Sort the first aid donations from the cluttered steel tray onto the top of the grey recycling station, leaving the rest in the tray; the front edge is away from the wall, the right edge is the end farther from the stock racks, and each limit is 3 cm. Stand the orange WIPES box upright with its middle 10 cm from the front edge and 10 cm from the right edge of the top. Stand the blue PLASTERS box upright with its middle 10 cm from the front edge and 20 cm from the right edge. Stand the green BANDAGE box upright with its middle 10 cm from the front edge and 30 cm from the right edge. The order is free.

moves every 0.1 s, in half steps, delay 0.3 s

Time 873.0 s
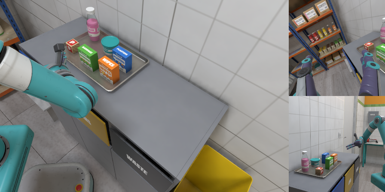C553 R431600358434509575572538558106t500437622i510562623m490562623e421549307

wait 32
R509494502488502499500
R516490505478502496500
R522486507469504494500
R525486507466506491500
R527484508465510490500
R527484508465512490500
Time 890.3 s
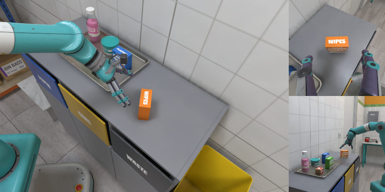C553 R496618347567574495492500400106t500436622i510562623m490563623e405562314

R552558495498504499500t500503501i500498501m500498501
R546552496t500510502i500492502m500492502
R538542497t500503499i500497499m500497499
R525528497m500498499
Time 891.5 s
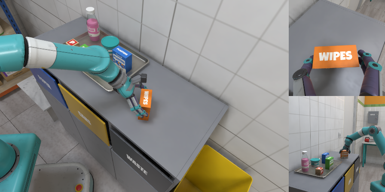C553 R511635345567574492489500401094t500445622i510554624m490554623e420569319

Rt500495500i500496500m500501500
Rt500501501m500496500
Rt500510502i500493501m500491501
Rt500518501i500487500m500485500
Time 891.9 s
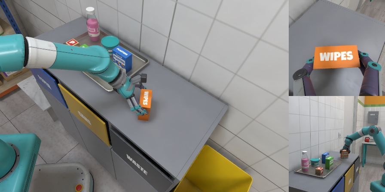C553 R511635345567574492489500401077t500453622i510545623m490544623e420569319

hold
Rt500518499i500483499m500483499
Rt500518499m500483499
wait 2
R500474500
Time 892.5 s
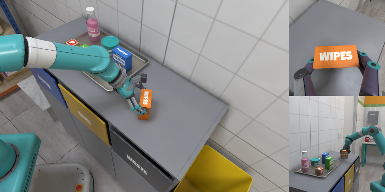C553 R511635345567574492489500401074t500454623i510542624m490542623e420569319

R502450497
R516434479500496500500
R534434460500492500500
R547452446500486500500
R552474439500478500500
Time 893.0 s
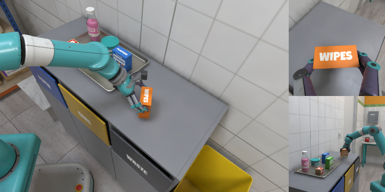C553 R511631345567574492489500401074t500454623i510542624m490542623e419568319

R548490441500476500500
R545498446501476498500
R542502449500476497500
R542508449498476499500
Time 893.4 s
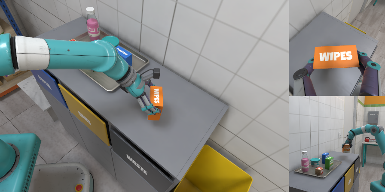C553 R520621335567574499498500400074t500454623i510542624m490542623e421568313

R538514454500480500500
R532520462500484500500
R518514476
hold
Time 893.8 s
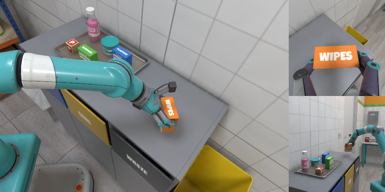C553 R530622323566574511517500401074t500454623i510542624m490542623e429572306

hold
R499500502
hold
hold
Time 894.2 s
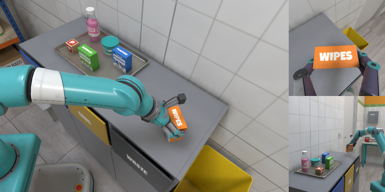C553 R533624319565574515522500402074t500454623i510542624m490542623e431574304

R506518492500498500500
R514536483500496500500
R512548484
R506546492501498498500
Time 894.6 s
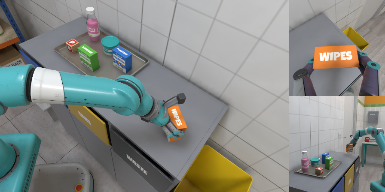C553 R533624319565574515522500402074t500454623i510542624m490542623e431574304

R501534498
R500524500
hold
hold
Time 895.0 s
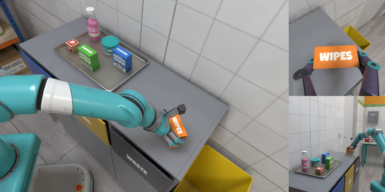C553 R535633317565574516524500403074t500454623i510542624m490542623e434576303

hold
R500502500t500514500i500487500m500486500
Rt500506500i500495500m500494500
Rt500499500i500501500m500501500
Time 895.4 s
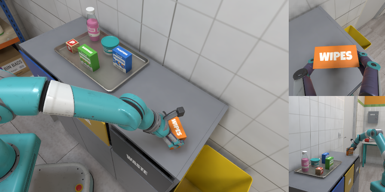C553 R535635317566574516524500403074t500454623i510542623m490542623e435576303

Rt500499500i500502500m500502500
Rt500498500i500503500m500503500
Rt500497500i500504500m500504500
Rt500494500i500507500m500507500
Rt500496500
Rt500498500m500504500
Rt500501500
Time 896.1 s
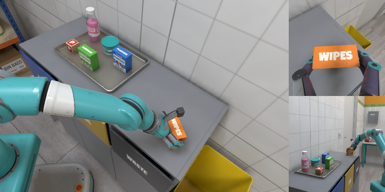C553 R535636317566574516524500403082t500450622i510546623m490546623e435577303

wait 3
R484480495t500498500i500502500m500502500
R464460495t500490500i500510500m500510500
R442444503499498502500t500489500i500511500m500511500
R431442520499496502500
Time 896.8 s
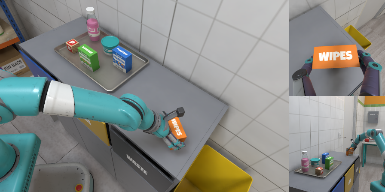C553 R535636317566574516524500403089t500448622i510551624m490551623e435577303

R428452547500492500500
R429468572500486500500
R434480588499480502500
R437486593499478502500
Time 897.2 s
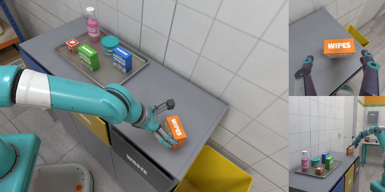C553 R523624319565574517526500403106t500437622i510562623m490562623e421567304

R439488597500474503500
R439490597500472503500
R439492597502472501500
R439490597502472501500
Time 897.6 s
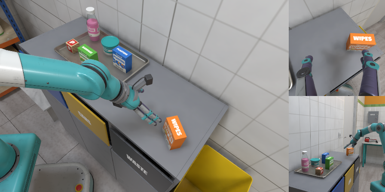C553 R511621334563574524537499407106t500436622i510563623m490563623e413563306

R439490597500472503500
R442490597500470503500
R442492597500472500500
R441492599500474500500
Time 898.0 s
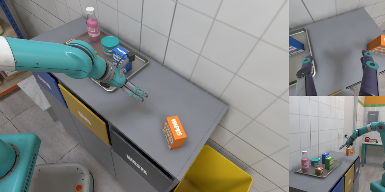C553 R499619354557574535553499415106t500436622i510563623m490563623e407561309

R443494600502476501500
R449500597502478501500
R465508584502484501500
R480514568502490501500
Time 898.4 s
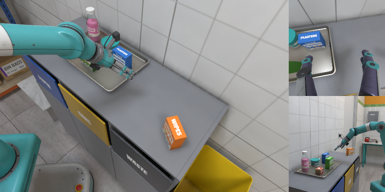C553 R486617374549575545568499427106t500436622i510563623m490563623e405561313

R492512539502494501500
hold
hold
hold
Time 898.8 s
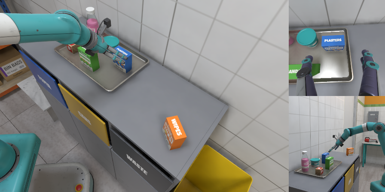C553 R479618391543575550576499435106t500436622i510563623m490563623e406563319

hold
hold
hold
hold
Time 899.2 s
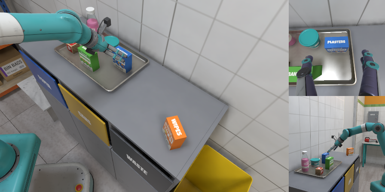C553 R478619393543575551577500436106t500436622i510563623m490563623e407563320

hold
R509518512t500504500i500498500m500498500
R522536524t500506502i500496501m500496501
R531550535t500503500i500497500m500497500
R532554537501502498500t500504501i500498501m500497501
R527546531t500510502i500493502m500492502
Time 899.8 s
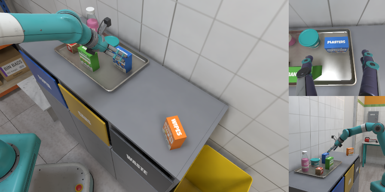C553 R479620393543575551577500436106t500437622i510562624m490562623e407564321

R520538526t500503499i500497499m500496499
R516526518i500499499m500498499
R510518513t500498498i500500498m500500498
R505510506t500499500i500501500m500501500
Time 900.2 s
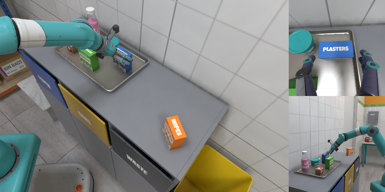C553 R486631401543574551576500435096t500446624i510556625m490556625e416571329

Rt500506501i500496501m500495501
Rt500501500i500499500m500499500
Rt500505501i500496501m500495501
Rt500504499i500496499m500496499
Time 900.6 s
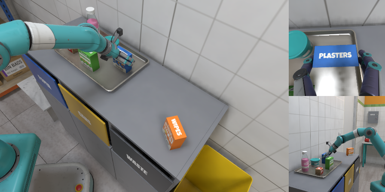C553 R487634403543574551576500435096t500445622i510555624m490554623e417572331

Rt500509499i500491499m500490499
Rt500508499i500492499m500491499
Rt500507499i500491499m500496499
Rt500499500i500500501m500498500
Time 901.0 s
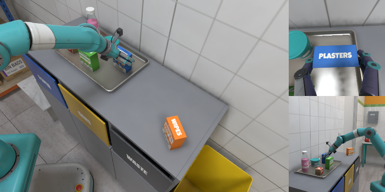C553 R487634403543574551576500435087t500450623i510552624m490550624e417572331

Rt500506501i500496501m500492501
Rt500514501i500490501m500486501
Rt500516501i500488501
Rt500519499i500486499m500484499
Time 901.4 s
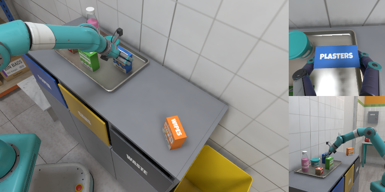C553 R487634403543574551576500435077t500454622i510545623m490545623e417572331

Ri500486499m500484499
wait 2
R500474500
R504448495
R512432471500502500500
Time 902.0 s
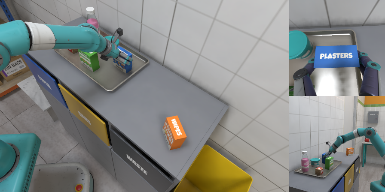C553 R487634403543574551576500435074t500455622i510543624m490543623e417572331

R522436446500506500500
R531454421500514500500
R538476405500522500500
R541492398499528502500
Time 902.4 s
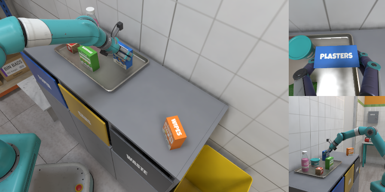C553 R488626401544574551576500435074t500455622i510543624m490543623e416571328

R543500396499530502500
R543502396498532499500
R543502396498534499500
R541502398500536500500
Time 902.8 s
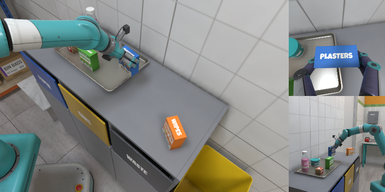C553 R496619383550574545567500425074t500455622i510543624m490543623e414566320

R541502398499536502500
R541506398497532500500
R542510401498528499500
R538518413500524500500
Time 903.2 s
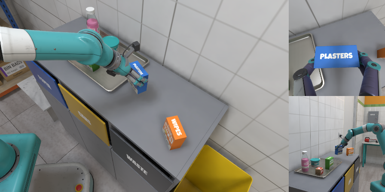C553 R505620361559574532548500412074t500455622i510543623m490543623e414565314

R528524431500518500500
R515518461
R505506486498504499500
hold
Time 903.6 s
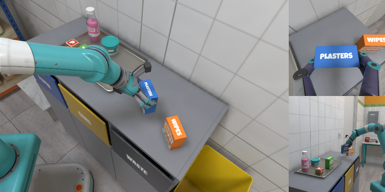C553 R513622341564574520529500404074t500455622i510543623m490543623e416565310

hold
hold
R503518490
R508536481500502500500
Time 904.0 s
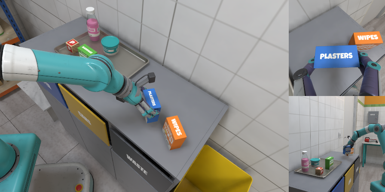C553 R515624336565574517525500403074t500455622i510543623m490543623e417565309

R508548483
R503546492
R500534497
R498524499
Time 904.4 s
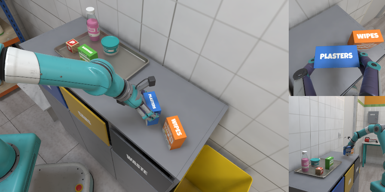C553 R516629334565574516524500403074t500455622i510543623m490543623e419566309

R500512500
hold
hold
Rt500511500i500492500m500490500
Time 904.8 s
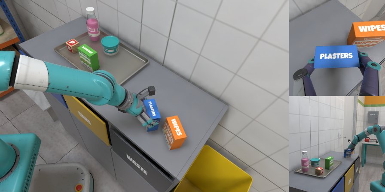C553 R516635333565574516524500403074t500455622i510543623m490543623e421567309

Rt500502500i500499500m500498500
Rt500499500i500501500m500501500
Rt500498500i500502500m500502500
Rt500497500i500503500m500503500
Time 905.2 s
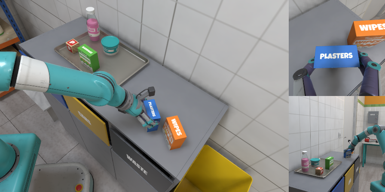C553 R516635333565574516524500403075t500455622i510544623m490544623e421567309

Rt500494500i500506500m500506500
Ri500506500
Ri500503500
Rt500499500i500501500
hold
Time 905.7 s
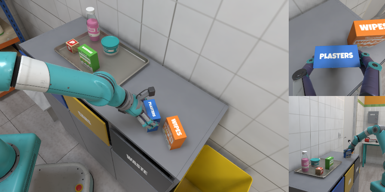C553 R516636333565574516524500403087t500449622i510550623m490550623e421567309

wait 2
R484482495t500499500i500501500m500501500
R465462493t500491500i500510500m500510500
R443446499t500490500i500512499m500511500
R427442512500498500500m500509500
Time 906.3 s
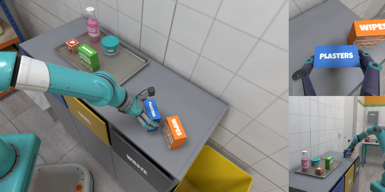C553 R516635333565574516524500403089t500448622i510551623m490551623e421567309

R419452533499492502500t500496500i500504500
R414466552499486502500t500498500
R416478566499482502500
R415484573500478503500
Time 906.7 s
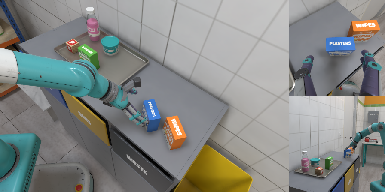C553 R504624334565574517525500403106t500438622i510562623m490562623e409562307

R417488577499474504500i500499500
R417490577499472504500
R420490577500472503500
R418490576500472503500
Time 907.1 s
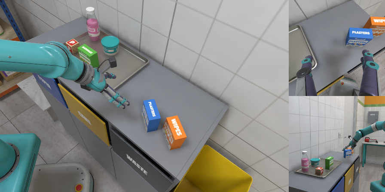C553 R486620347562574525538499407106t500436622i510563623m490563623e396558305

R417490577500470503500
R417490577500470503500
R419490579500472503500
R419492579500474503500
